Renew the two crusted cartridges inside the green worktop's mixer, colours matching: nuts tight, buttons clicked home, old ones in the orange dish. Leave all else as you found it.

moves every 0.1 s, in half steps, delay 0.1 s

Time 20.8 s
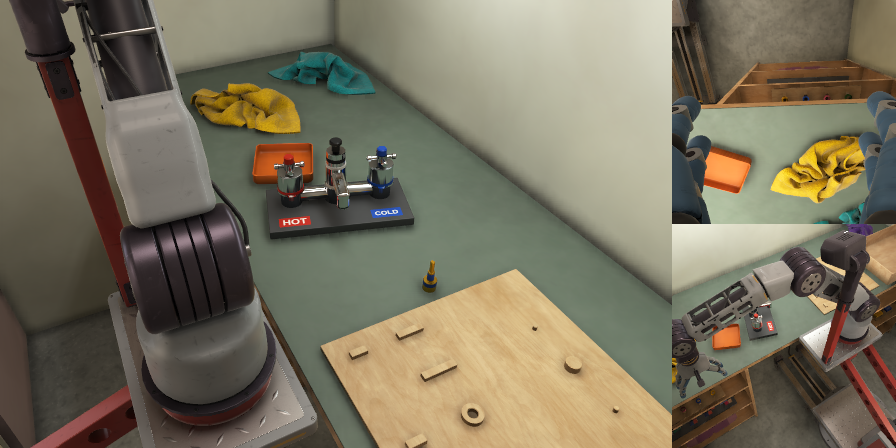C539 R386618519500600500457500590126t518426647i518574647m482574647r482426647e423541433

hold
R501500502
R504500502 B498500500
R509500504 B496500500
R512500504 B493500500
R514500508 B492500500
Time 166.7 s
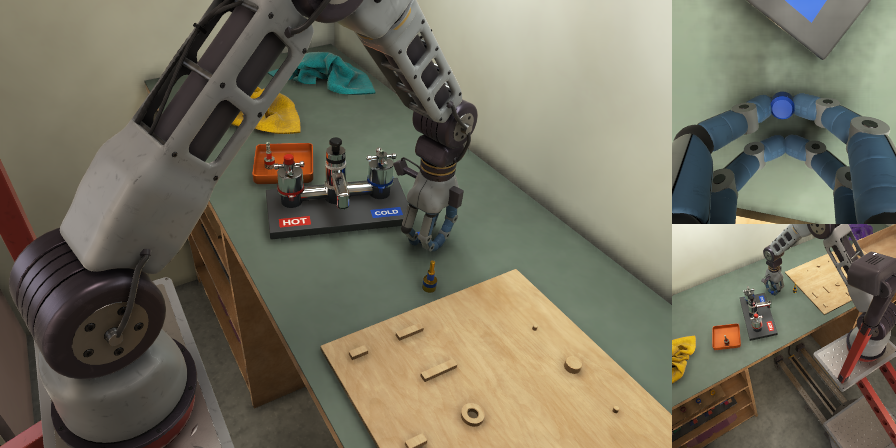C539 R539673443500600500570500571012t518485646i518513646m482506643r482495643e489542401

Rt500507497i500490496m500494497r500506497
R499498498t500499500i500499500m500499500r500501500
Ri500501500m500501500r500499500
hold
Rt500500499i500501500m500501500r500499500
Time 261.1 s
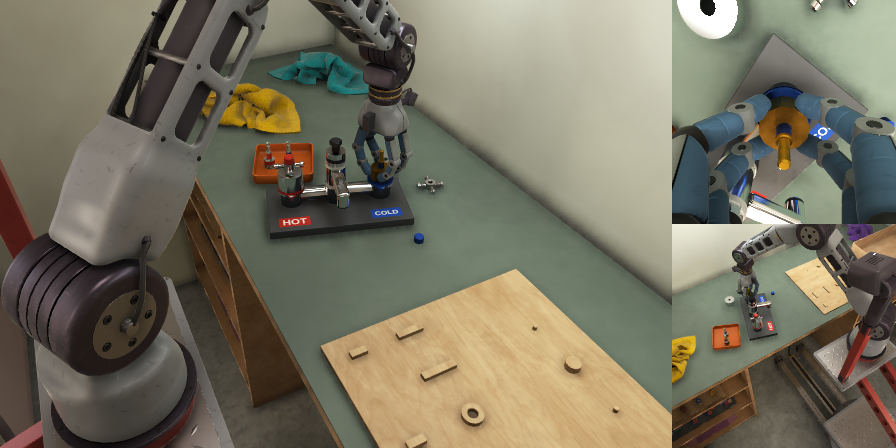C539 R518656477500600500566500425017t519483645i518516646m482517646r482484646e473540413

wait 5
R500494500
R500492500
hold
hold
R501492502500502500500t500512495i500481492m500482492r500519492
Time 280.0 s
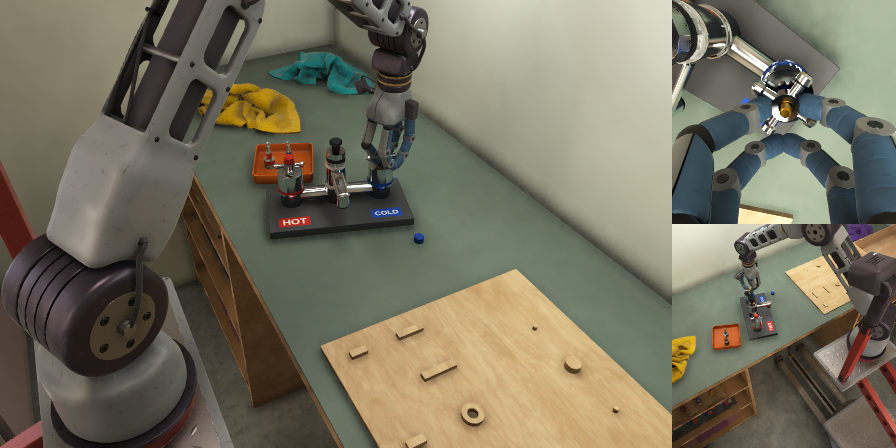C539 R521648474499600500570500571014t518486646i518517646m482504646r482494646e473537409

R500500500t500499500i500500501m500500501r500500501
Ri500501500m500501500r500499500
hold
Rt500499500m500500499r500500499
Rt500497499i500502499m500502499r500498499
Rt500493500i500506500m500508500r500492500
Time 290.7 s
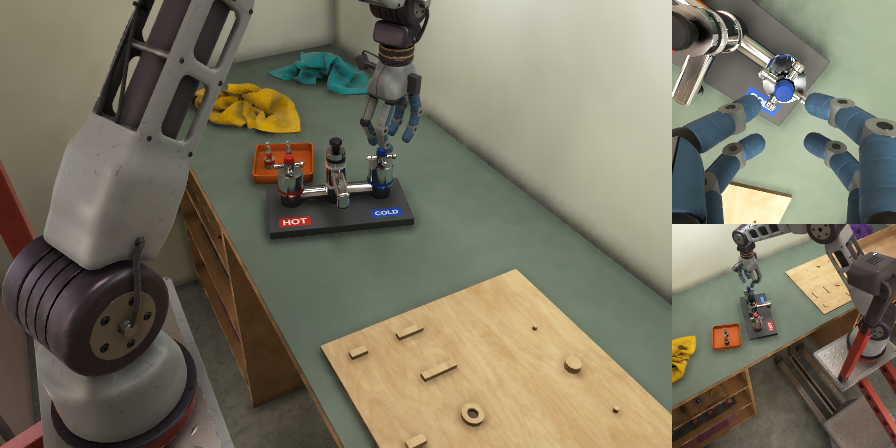C539 R521635474500600500570500571037t518473647i518526647m482526647r482474647e470533405

R506440480t500489500i500511500m500511500r500488500
R508446467t500489500i500512500m500512500r500488500
R512456450t500489500i500512500m500512500r500488500
R515462441t500489500i500512500m500512500r500488500
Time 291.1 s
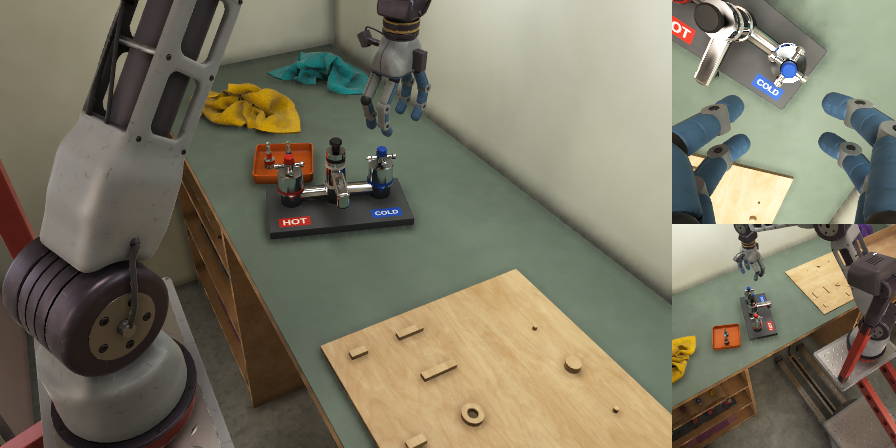C539 R523623469500600500570500571064t518460647i518540647m482540647r482460647e468528400

R517468436t500489500i500512500m500512500r500488500
R517470436t500489500i500511500m500512500r500489500
R515472434t500489500i500511500m500512500r500489500
R515474437t500489500i500511500m500511500r500489500
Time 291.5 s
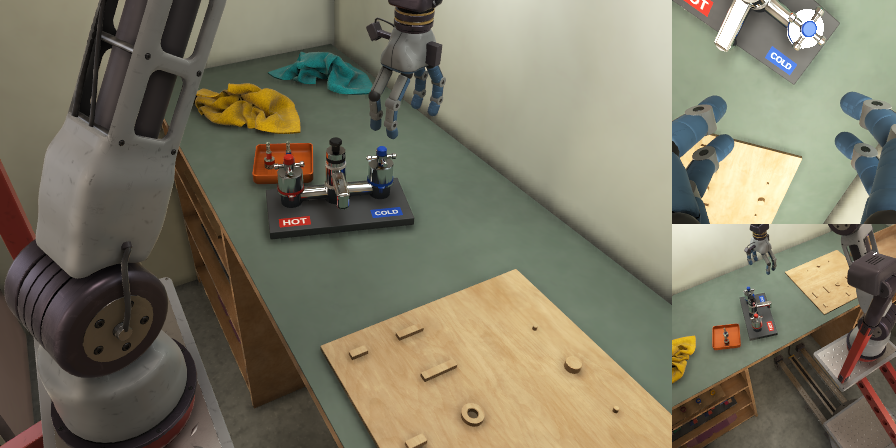C539 R526616457500600500570500571093t518445647i518554647m482554647r482446647e466523390

R512478450t500489500i500512500m500511500r500488500
R508486467t500489500i500511500m500511500r500489500
R504494483t500492500i500509500m500509500r500491500
Rt500495500
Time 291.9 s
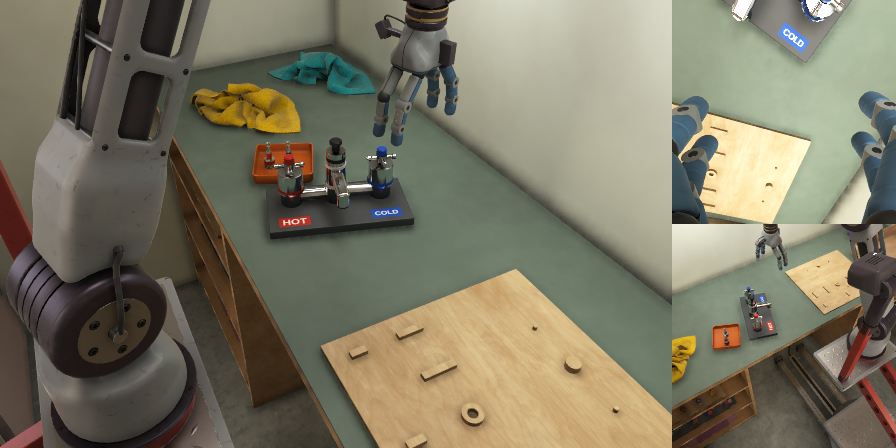C539 R528611446500600500570500571122t518431647i518569647m482569647r482431647e464519384

Ri500502500r500498500
R501500502
hold
hold
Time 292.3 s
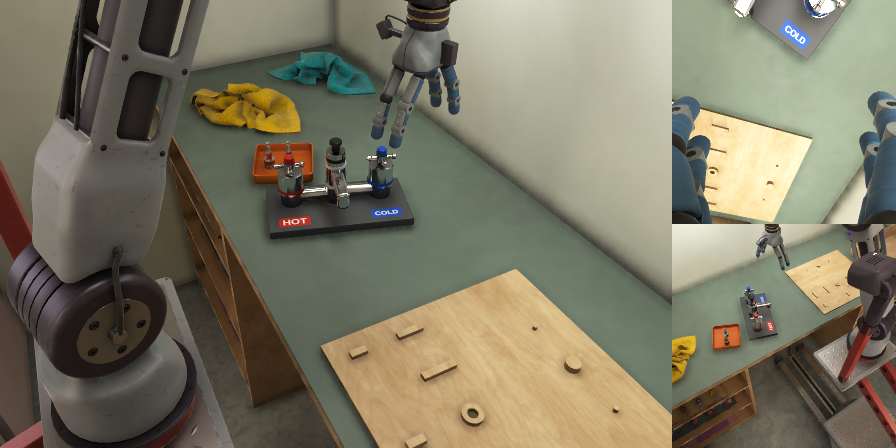C539 R529611445500600500570500571126t518426647i518574647m482574647r482426647e464519383

hold
hold
hold
hold
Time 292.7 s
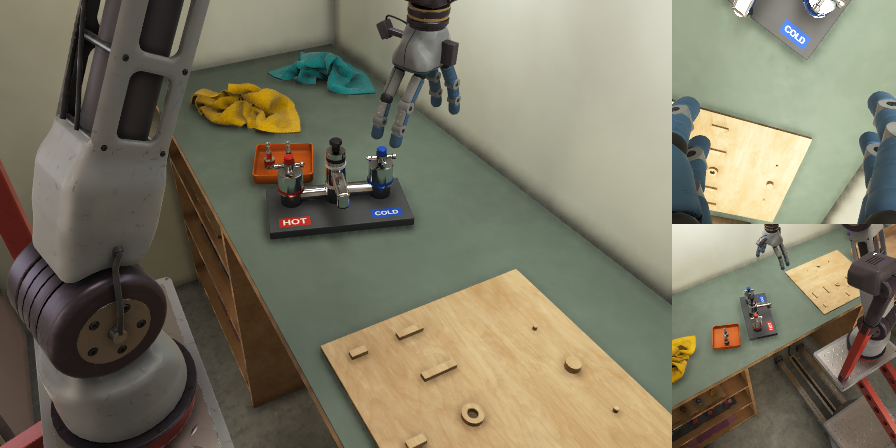C539 R529611445500600500570500571126t518426647i518574647m482574647r482426647e464519383

hold
hold
hold
hold
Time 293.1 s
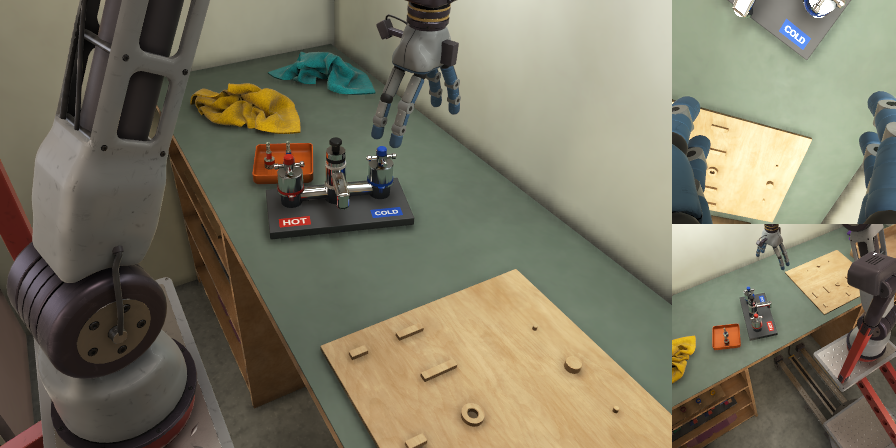C539 R529611445500600500570500571126t518426647i518574647m482574647r482426647e464519383

done
